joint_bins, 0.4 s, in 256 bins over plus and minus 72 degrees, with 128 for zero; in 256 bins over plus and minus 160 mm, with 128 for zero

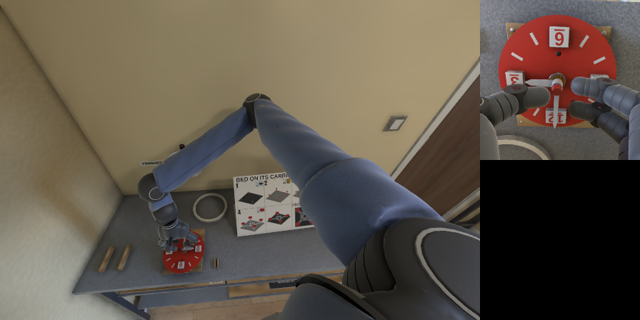R joints 88 20 -112 117 -71 -13 122, 559 3 74, 0 0 -100, 44 90 0, 21, tips 0 -23 158, 15 21 160, -15 21 160. Torso joints 790. Base. Camera 132 -47 836, 67 -38 -63, -49 -87 0

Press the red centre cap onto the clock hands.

131 125 125 127 131 129 129 36 128 128 128 128 128 128 128 128 128 128 128 128 128
